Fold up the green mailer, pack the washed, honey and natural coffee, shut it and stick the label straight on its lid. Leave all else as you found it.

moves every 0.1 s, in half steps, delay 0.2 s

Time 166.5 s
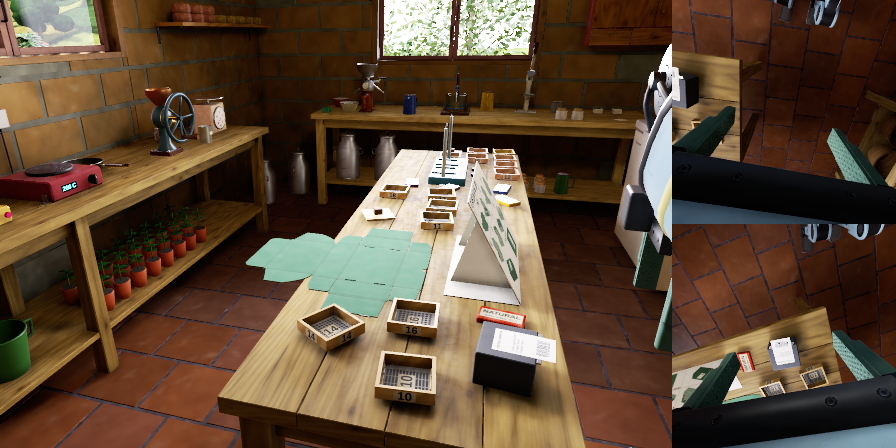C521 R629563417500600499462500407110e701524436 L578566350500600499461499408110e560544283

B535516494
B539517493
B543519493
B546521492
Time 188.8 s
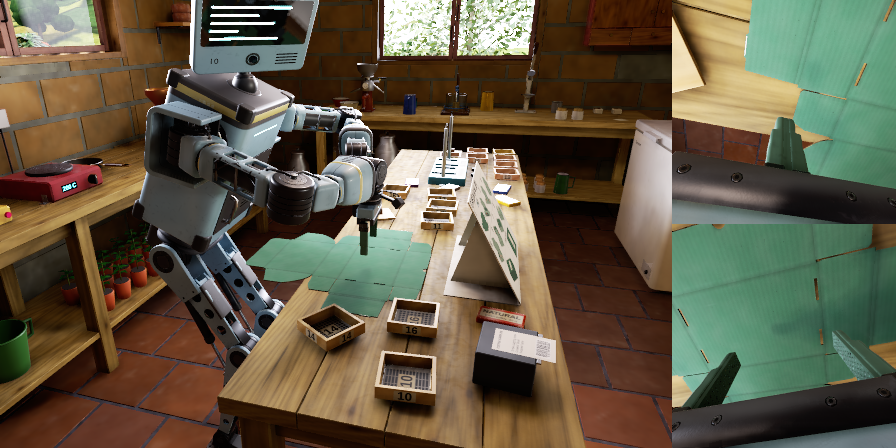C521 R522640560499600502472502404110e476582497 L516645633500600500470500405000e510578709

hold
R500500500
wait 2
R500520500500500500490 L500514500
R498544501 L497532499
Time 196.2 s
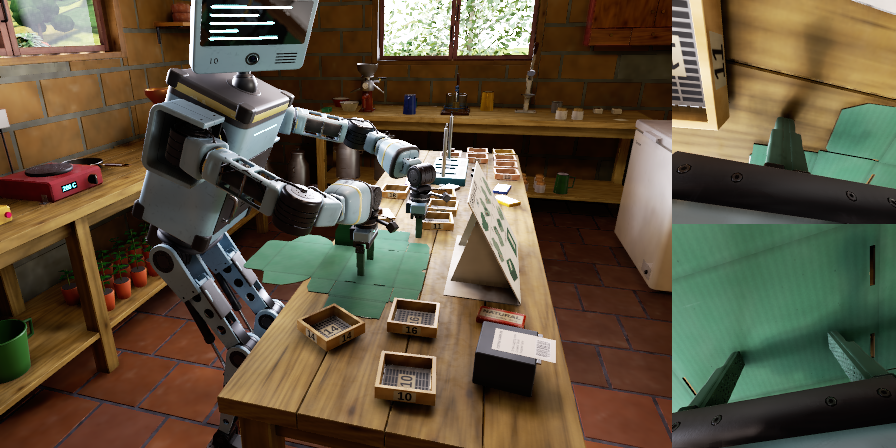C521 R521661568499600500472499404100e478593505 L568661623500600500472500404000e520584679

R501508453 L496504460
R500516482 L498504472500498500500
R499514498 L497506484500490500500
R500510500 L495502485500484500500
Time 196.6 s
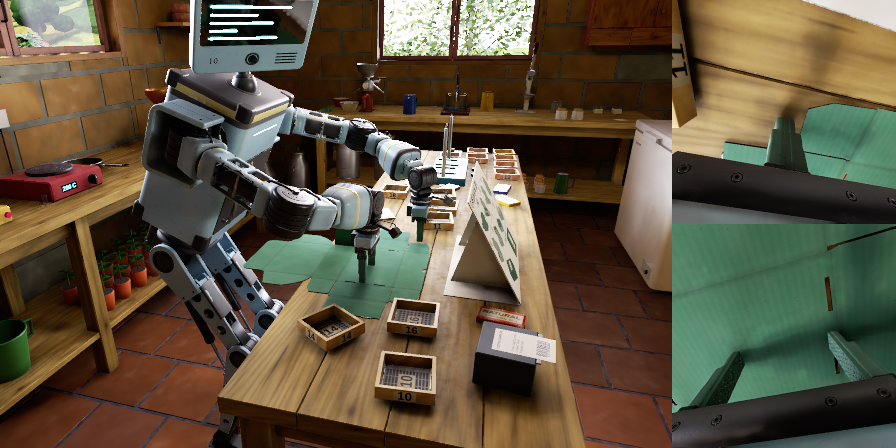C521 R521661559500600500473500404100e474592499 L568662615500600500473500404000e521584672

L494502483500488500500
L496500482499496498500
L497496486495500485500
L498490487490500471500
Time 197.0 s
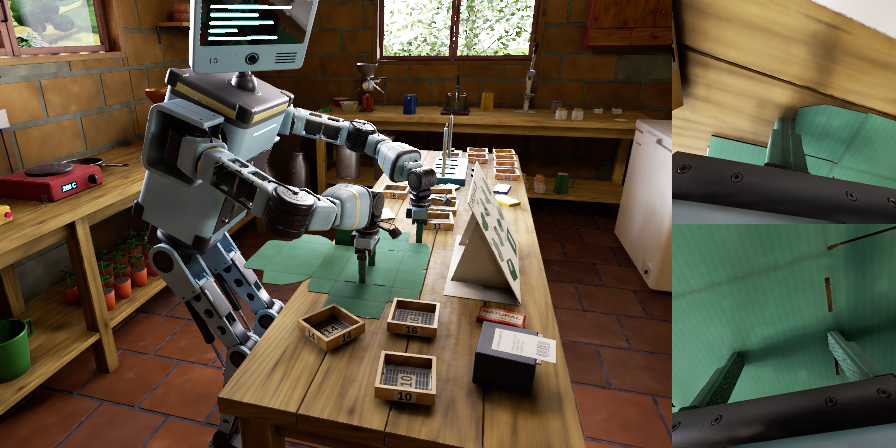C521 R521661559500600500473500404100e474592499 L567662612501600500481500402000e521585670

L498484492490500465500
L496480491491504467500
L495472485494512478500e501478526
L494464478500518491500
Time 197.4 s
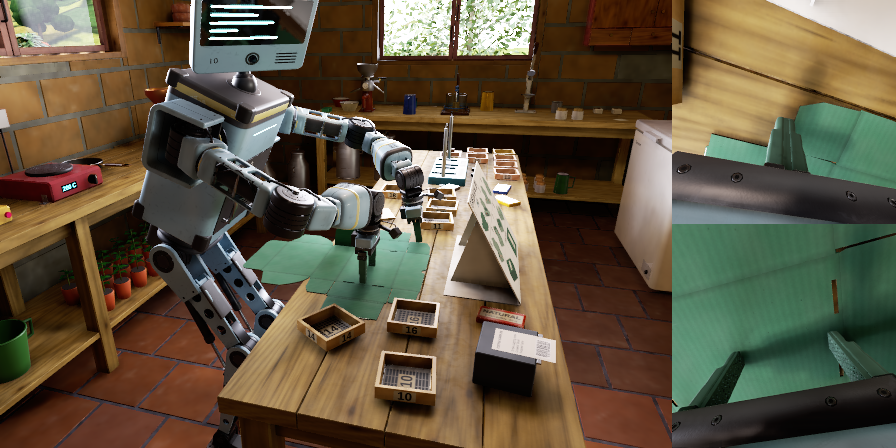C521 R521661559500600500473500404100e474592499 L567659611524597495480499402000e521583680

L493460472502514499500
L491462467
L487466460502504508500
L485474452503502514500
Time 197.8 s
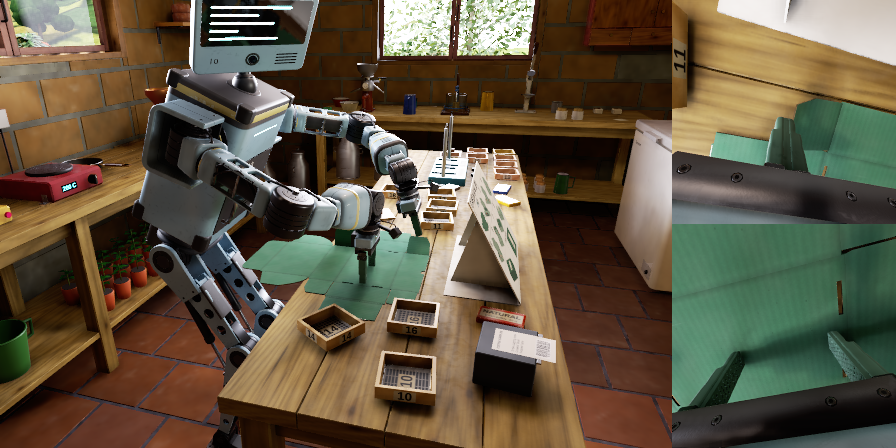C521 R521661559500600500473500404100e474592499 L566651607527596493472501404000e522578679

L483488437503498521500
L478504426503498525500
L475520421504500527500
L474544424505500524500
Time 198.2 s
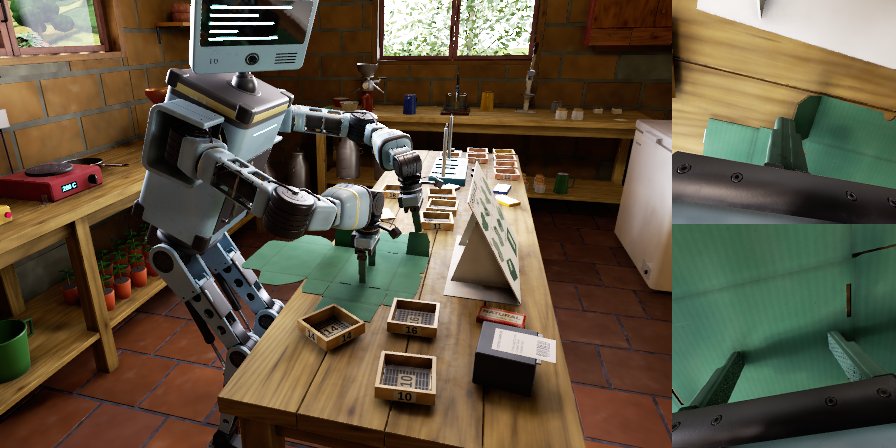C521 R521661559500600500473500404100e474592499 L563645596515599496473501404000e523576666

L486552438506500517500
L486552453503500510500
L492550470500500504500
L497536484
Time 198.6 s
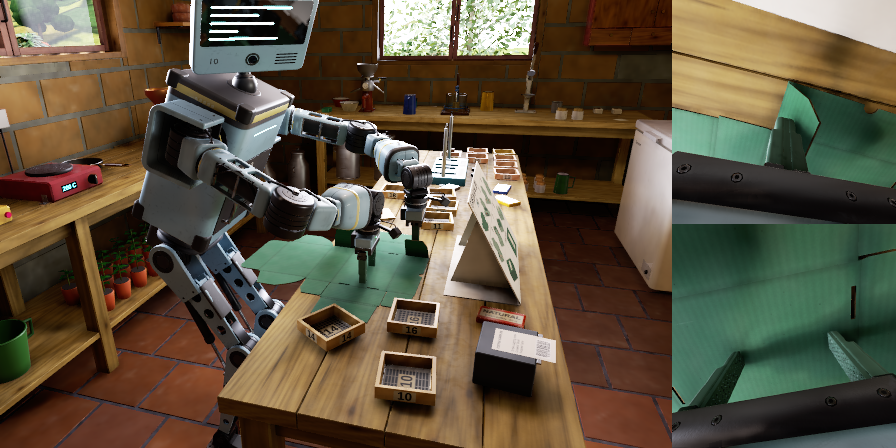C521 R521661559500600500472500404100e474592499 L558655582501600500472500404000e520583647

L501518493
R499506498
R499488498
R496464495500500500460 L501498502
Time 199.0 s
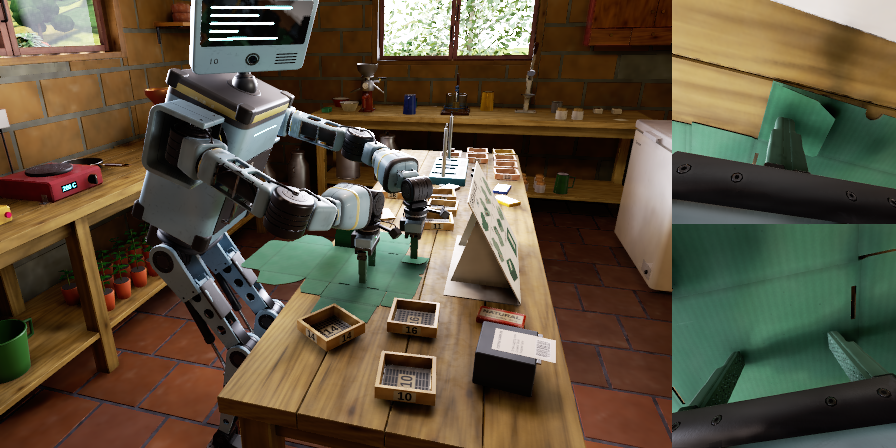C521 R521661559500600500472500404100e474592499 L558660580500600500473500404000e518586644

R476446478502500499460e486466462 L504484509
R450446457502498499460 L505470520e511476523
R429460441500500500460 L505456538
R422476436500500500460 L499450552
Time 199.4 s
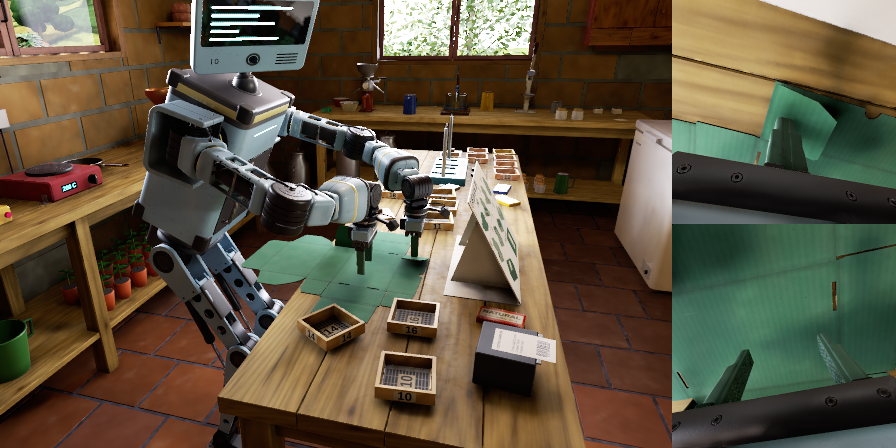C521 R516652554500600500473500404063e471587491 L559656582500600500472500404000e520583647

R418486433498500501460 L486456562
R418488433498500501466 L470466561
R418490433 L448484549
R424498435 L434496534501500502540e501492557
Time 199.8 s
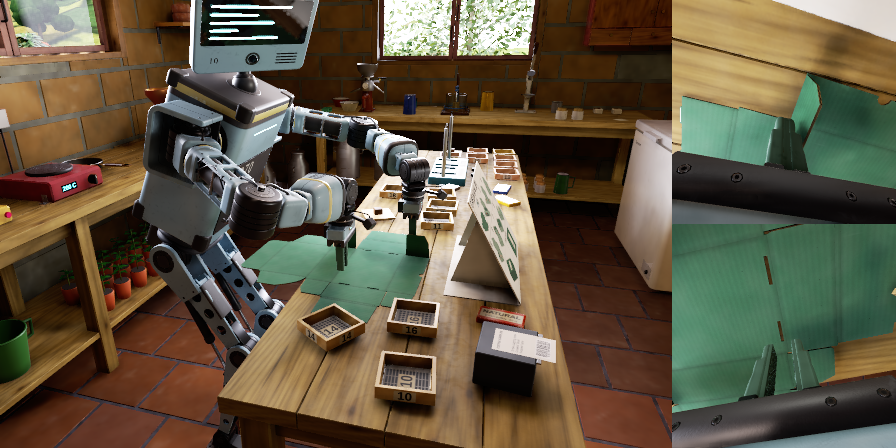C521 R498648540500600500473500404005e455583476 L556647595501600500472500404000e523578663

R442530450 L445504524501500502540
R465560470 L466506521501502502540
R485562487 L477510520501502502540
R496550497 L477510520501502502540
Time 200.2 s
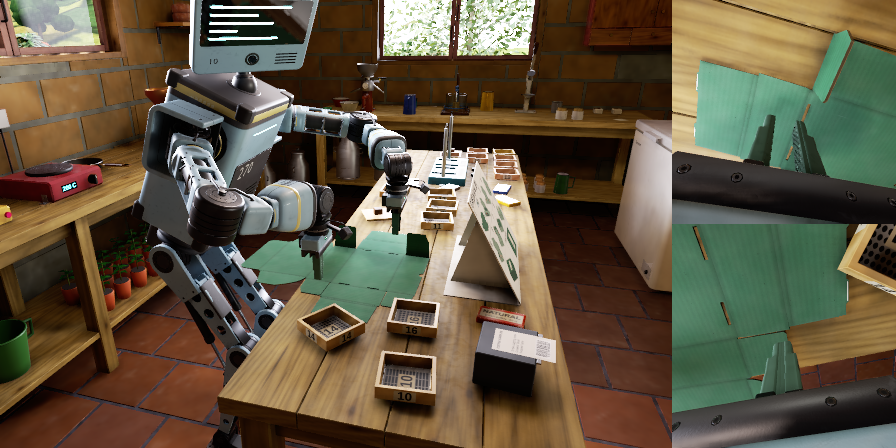C521 R486653529500600500473500404000e440583468 L545647601501600500472500404036e523577673

R501536502e507510505 L476508519500502500539
R500526504 L477506520500504500500
R503512510 L475506521
R504506518 L477508520
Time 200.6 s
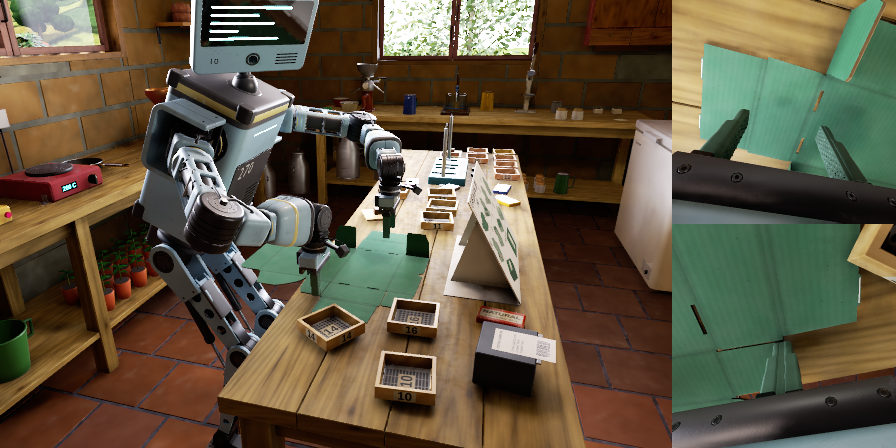C521 R485662529500600500473500404000e441586469 L540648605500600500470500405090e522578679

R504508527 L478512519500502500500
R501508530 L480514519500504500500
R499508534 L485520514
R497508535 L489526510
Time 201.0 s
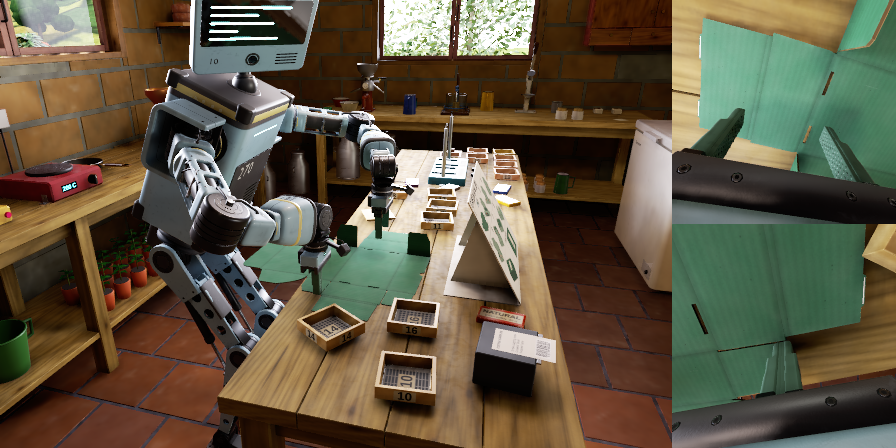C521 R486661533500600500473500404000e444588471 L535651609501600500468500405090e521579684

R497508535 L494528505
R497508535 L498528501e498506496
R496508529 L500522500
R496508520 L502516499
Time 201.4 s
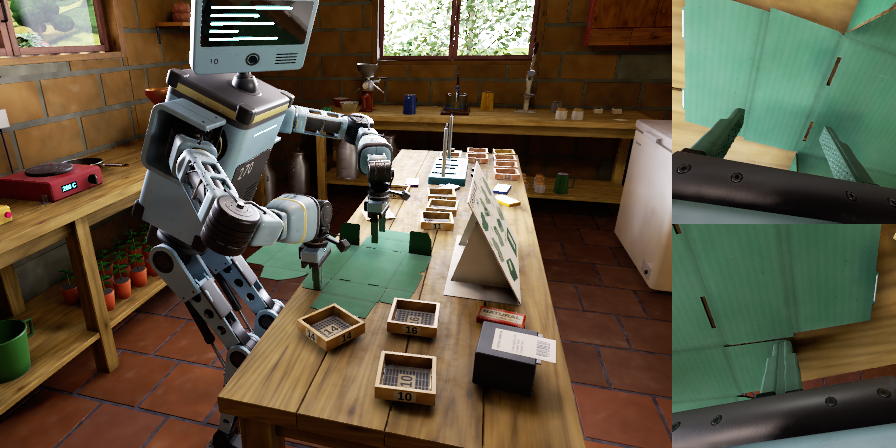C521 R486661540500600500473500404000e448590474 L533656611500600500468500405090e520581684

R490508507 L501524502
R486510498 L501528502
L500520500
hold
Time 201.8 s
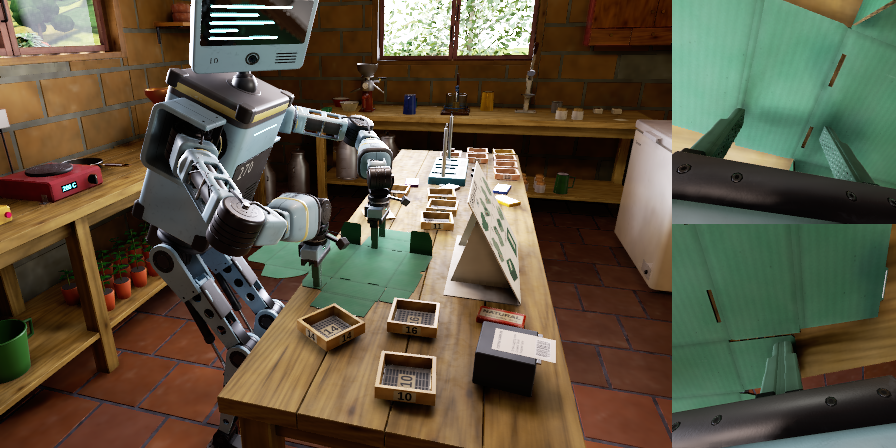C521 R485661542501600500473500404000e449591475 L533661611500600500468500405090e520583684

R494510496
hold
R494508496499502503500 L499508498
R493500495499514503500 L501498493500508500500
R490490489501524502500 L501490484500514500500
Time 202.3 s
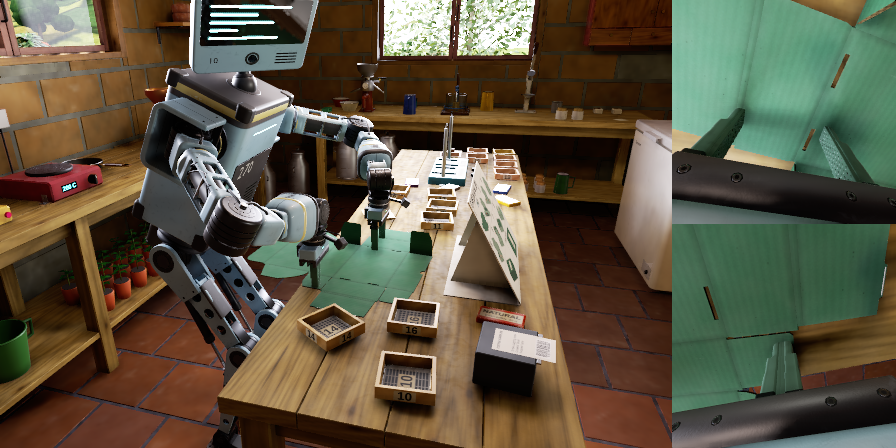C521 R484661542500600500472500404000e448591475 L533661611500600500468500405090e520583683

R477490476500518500500 L503490465500512500500
R466496467 L505496455
R471510476 L503510470
R488516493500502500500 L501516488
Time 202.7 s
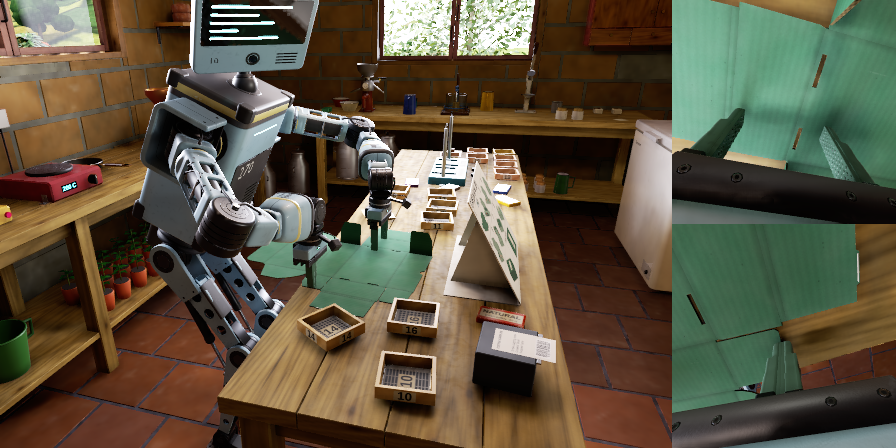C521 R480660537500600500461500408000e442589471 L534660605500600500461500408090e521583678

R500512509500508500500 L500514500
R506502517500514500500e518504509
R507500519500512500500
R508500516502506504500
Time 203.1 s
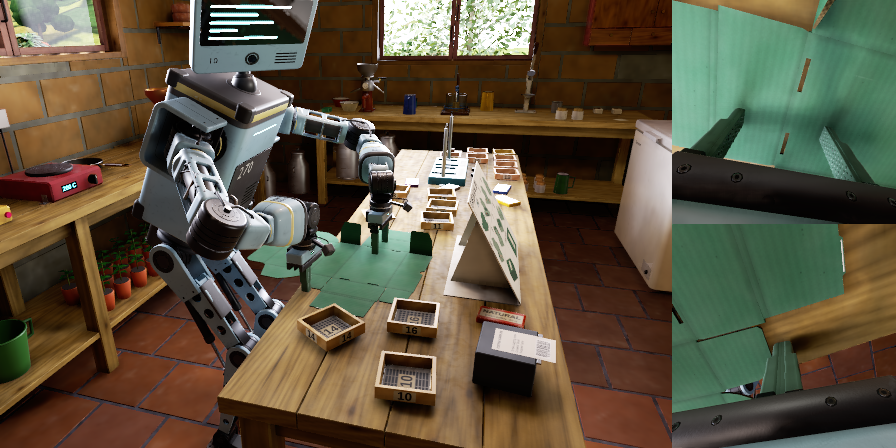C521 R478662538500600500456500410000e442590472 L534661603500600500461500408090e521584676

R507496514507500514500
R507490510513500527500
R509482509516500532500
R509476509517498530500
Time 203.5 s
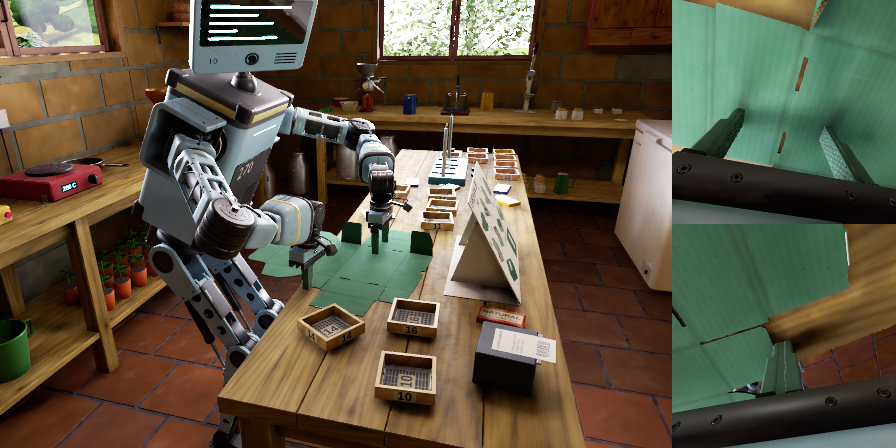C521 R479661540489599504454498411000e446590473 L534661603500600500461500408090e521584676

R511470513513490518500
R511464519509482505500
R515460526506486499500
R518462532
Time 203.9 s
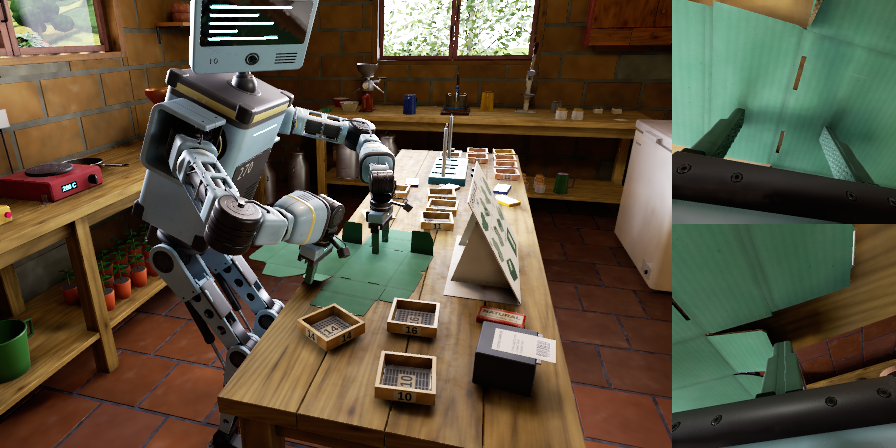C521 R480655541474596510461498408000e450589475 L534661603500600500461500408090e521584676

R518466538501500493500
R521472548497500486500
R527486560495502480500e547498533
R530500570491504478500e555504544
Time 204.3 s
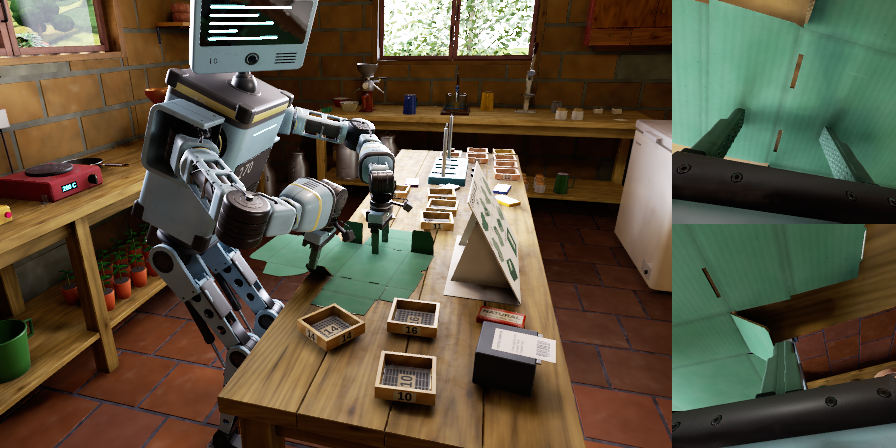C521 R483648548478597509463500407000e455587478 L534661603500600500461500408090e521584676

R529512568490502476500 L501508502
R526526563491500478500
R522542554495500485500
R519552544496500491500
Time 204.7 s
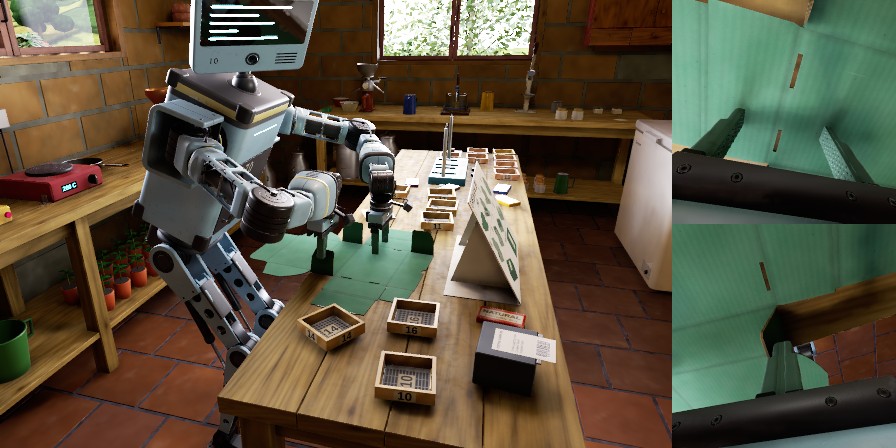C521 R489650563495600502462500408000e467590488 L534661603500600500461500408090e521584676

R513548527497500495500
R507534514
R503518505
hold
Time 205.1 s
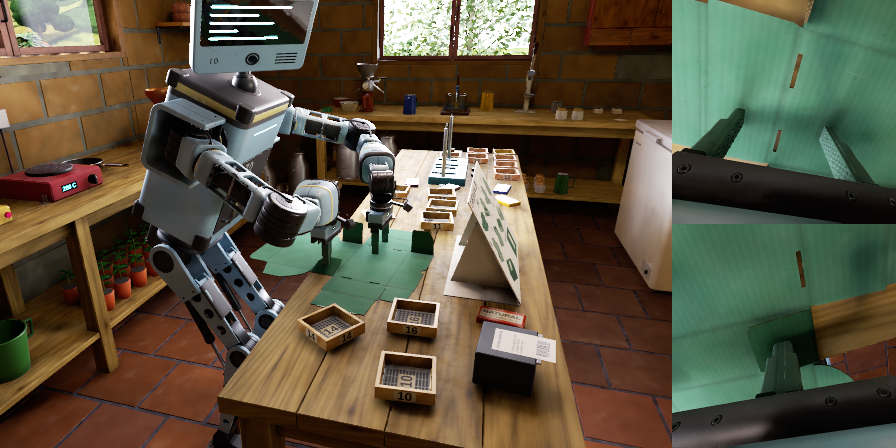C521 R492660569500600500461500408000e470596496 L534661603500600500461500408090e521584676

hold
R500500500
R498484492
R492466479
R484448454
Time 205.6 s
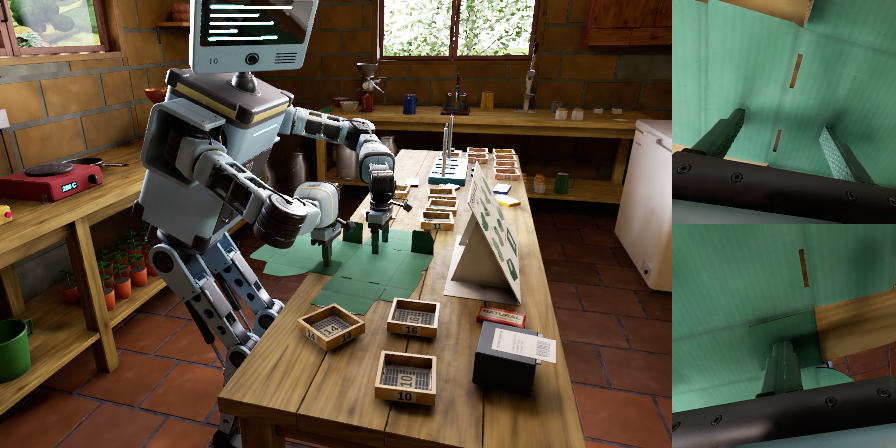C521 R492659569500600500461500408000e470595495 L534661603500600500461500408090e521584676

R475442434e463454438
R479448419e450450429
R490458411
R517474412
